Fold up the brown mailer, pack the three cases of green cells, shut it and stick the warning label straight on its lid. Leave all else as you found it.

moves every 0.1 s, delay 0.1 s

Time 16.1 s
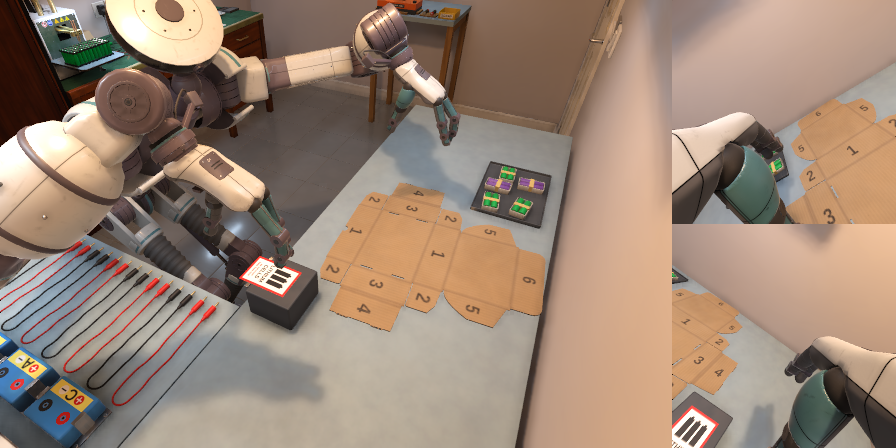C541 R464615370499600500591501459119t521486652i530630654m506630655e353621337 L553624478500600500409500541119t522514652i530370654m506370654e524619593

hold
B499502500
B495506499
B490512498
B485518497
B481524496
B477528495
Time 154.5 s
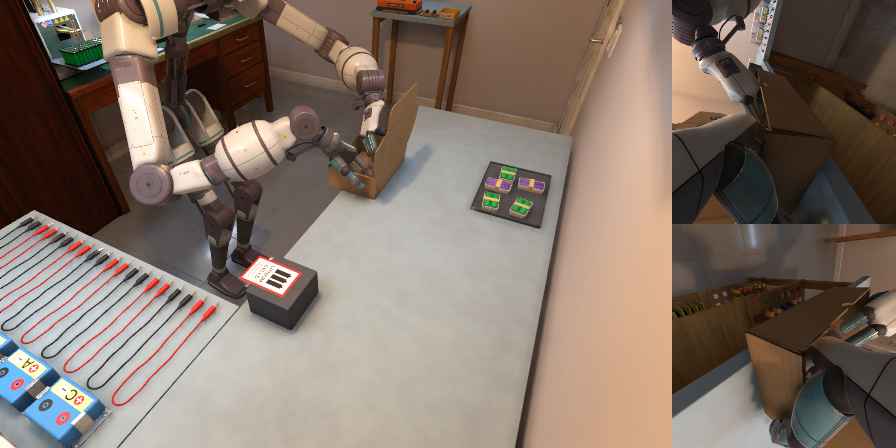C541 R520677495561552440544541580030t522534652i529592654m506577655e376666481 L543681543556576466548504588081t521493653i530391654m505392654e496640690

R500504501502500499500
R501503501502500499500
R501502500
Rt500502499i501497500m500497499
Rt500503499i501496500
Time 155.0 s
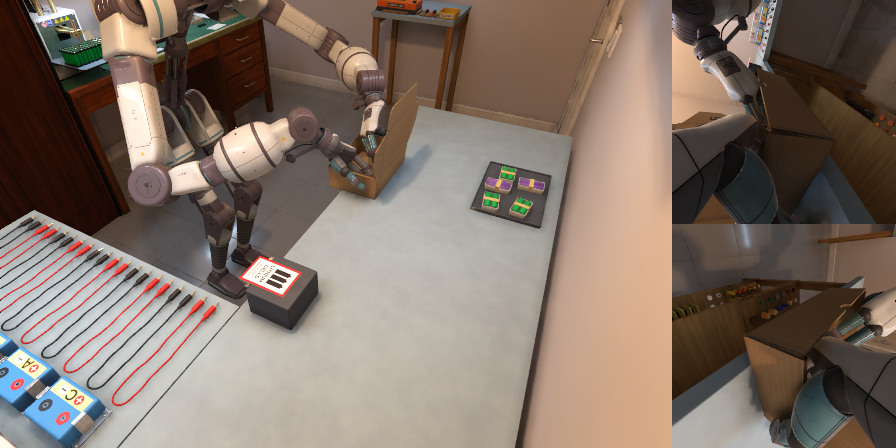C541 R520678496562553442544538581028t522534652i529591654m506575654e374667481 L543681543556576466548504588080t521493653i530392654m505392654e496640690

Rt500504499m500496499 Li506498501
Rt500505500i500496500
R501502499t500506499i500496499
Rt500507499i500494499m500496499
Rt500509498i500493499m500495499
hold
Rt501511498i500493499m501494499
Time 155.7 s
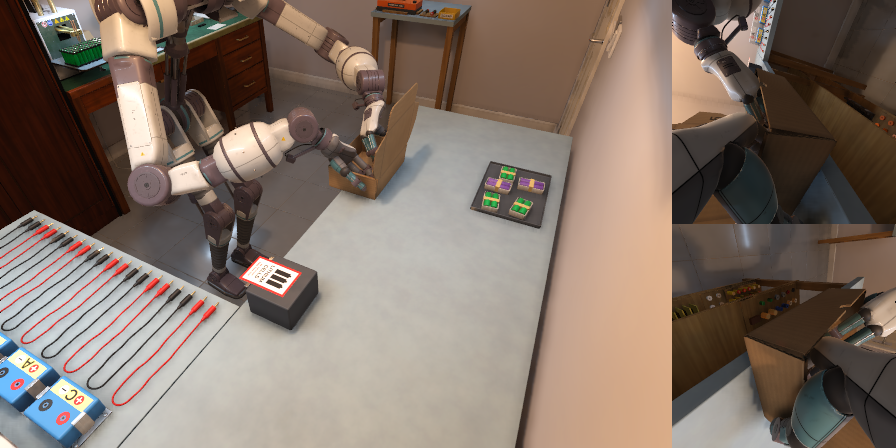C541 R520678496562553442544537582024t522536652i530587654m505573654e374667481 L543681543556576466548504588080t521493653i530392655m505392654e496640690

R501502498t501512497i500492499m501494498
Rt501514497i500491499m501493498
Rt501515496i500491498
R501503498500501501500t501516496i500491498m500492497
hold
Rt501518495i500490498
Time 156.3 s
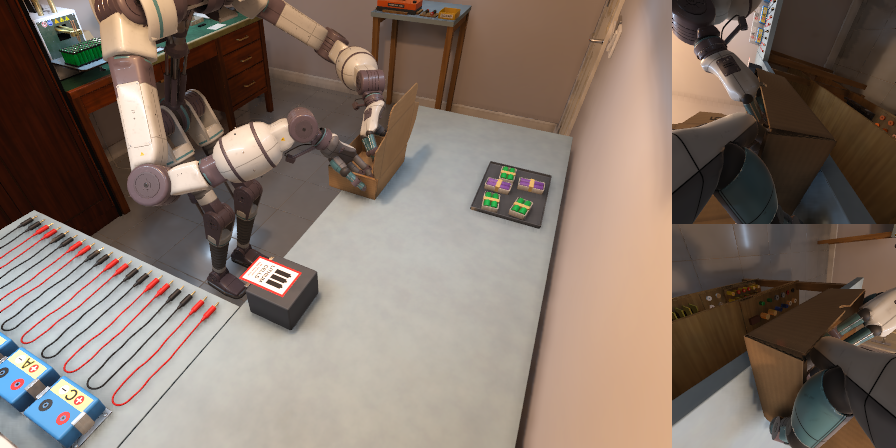C541 R520678496562553442544537582022t522537653i530585654m506572655e374667481 L543681543556576466548504588080t521493653i530392655m505392654e496640690

hold
Rt501520494i500488497m501490496
hold
Rt502522494i500488497m501490496
Rt502522493m501490496 Li507497500
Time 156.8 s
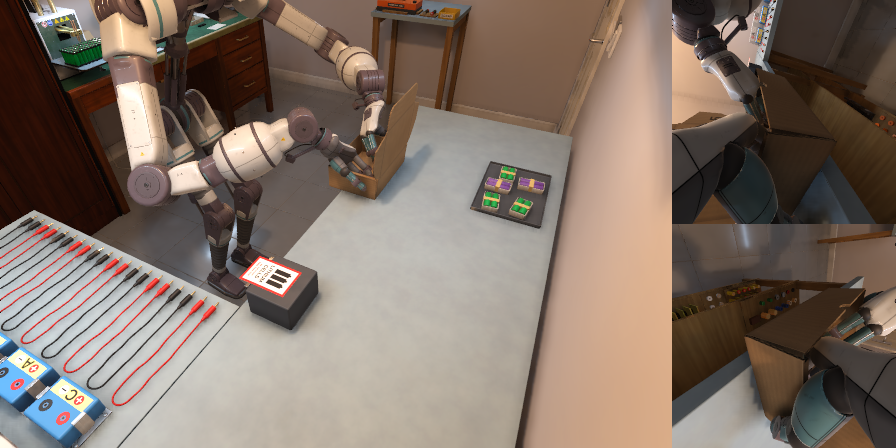C541 R520678495562553442544537581017t522538652i530582654m506570655e374667481 L543681543556576466548504588080t521493653i530392655m505392654e496640690

R501502499t502523493i499490498m501490496
Rt503523492i499490497m501489495
Rm500489495
Rt503522493m500488495
Ri500495499
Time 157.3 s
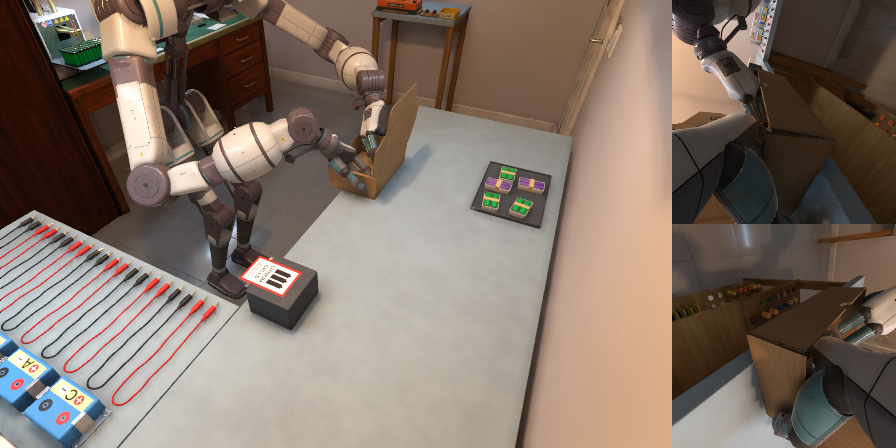C541 R520678494562553442545538581007t521543651i529574652m506567654e374666480 L543681543556576466548504588080t521493653i530392654m505392654e496640690

Rt504522493
Rt504522492i500496499m501490495
R502503501502500499500
R502502498506500497500m501489495
R502501497509500495500t504522492
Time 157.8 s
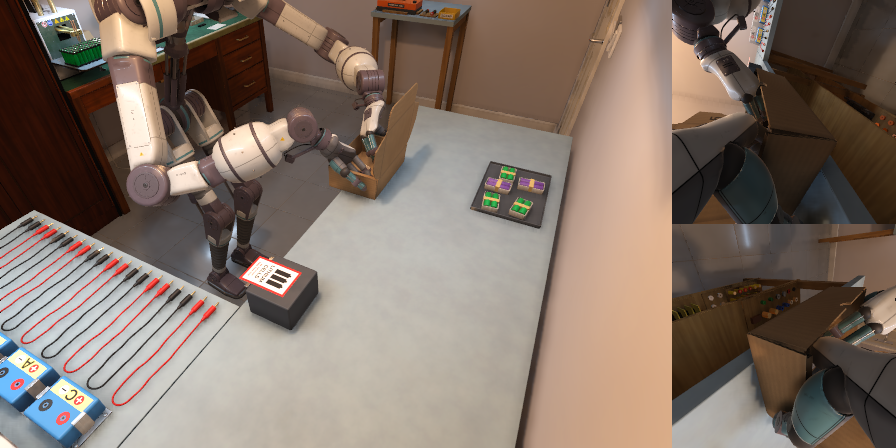C541 R520678494562553442545536582005t521544652i529573652m506566654e373666480 L543681543556576466548504588080t521493653i530392654m505392654e496640690

R503501496511500494500
R503501495512500494500 Li506497501
R502501495512500494500i500497500
R502501496511500494500m501486493
R502502496511500494500e488503503
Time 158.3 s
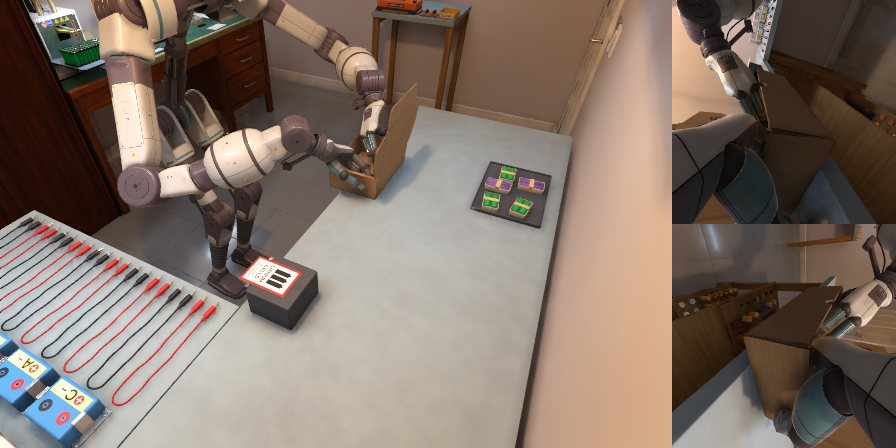C541 R519677494567557453547516587004t520545651i529572652m506568655e366667480 L543681543556576466547504588081t521493653i530391655m505392654e496640690

R503502496510500494500
R503502496 Li506498500
hold
Rt506520493i500499499m501483491
hold
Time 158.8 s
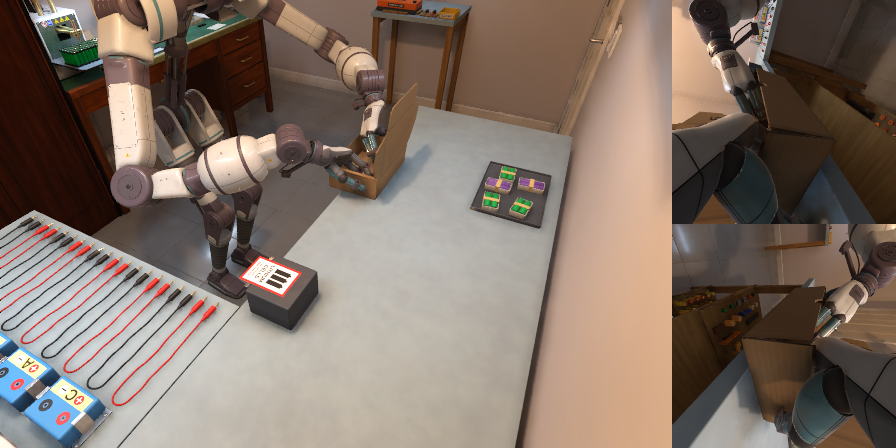C541 R519678494571557459547504588004t519546651i529572652m505569656e363667480 L543681543556576466547504588081t521493653i530391655m505392654e496640690

R503504497t506516495i500501500m501486493
R503510497t507513496i500503501m502487494
R503515497t507512497i500504501
R503517497t506509498i501499500
R503518497m501488495
R502517497t502510497i500498499m500491497 Li506499500
